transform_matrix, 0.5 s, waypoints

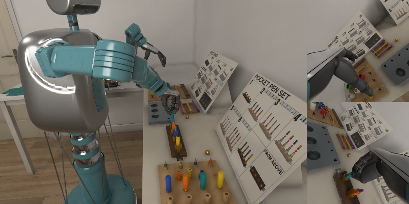R 468 -114 94, 5 4 -100, 83 55 6, 3, tips 15 37 124, 23 54 125, 6 56 125. L 409 238 225, 0 0 -100, -100 0 0, 96, tips 15 12 123, 21 -106 124, 4 -106 125. Base. Camera 388 -909 492, 0 92 -40, 100 -3 -7
right matrix: -0.548 0.835 0.051 0.468 0.836 0.547 0.038 -0.114 0.004 0.064 -0.998 0.094; gripper: 0.003; thumb: 0.015 0.037 0.124; index: 0.023 0.054 0.125; middle: 0.006 0.056 0.125
left matrix: -0.001 -1.000 0.001 0.409 -1.000 0.001 0.001 0.238 -0.001 -0.001 -1.000 0.225; gripper: 0.096; thumb: 0.015 0.012 0.123; index: 0.021 -0.106 0.124; middle: 0.004 -0.106 0.125
base: 0.000 0.000 0.000

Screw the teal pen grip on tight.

right matrix: 0.465 0.883 0.068 0.470 0.885 -0.464 -0.035 -0.113 0.000 0.076 -0.997 0.093; gripper: 0.000; thumb: 0.016 0.048 0.121; index: 0.022 0.050 0.123; middle: 0.006 0.048 0.122
